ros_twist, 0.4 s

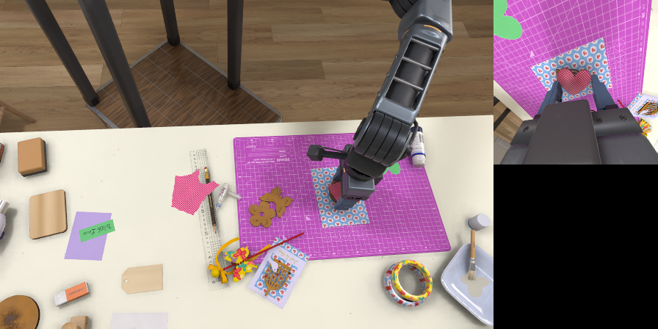R 787 -194 33, 0 0 -100, 60 -80 0, 58. Camera 792 -563 726, -26 36 -90, 76 65 4

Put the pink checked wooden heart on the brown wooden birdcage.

twist: {linear: {x: -0.001, y: -0.001, z: -0.030}, angular: {x: 0.00, y: 0.00, z: 0.00}}
gripper: {position: 0.073}
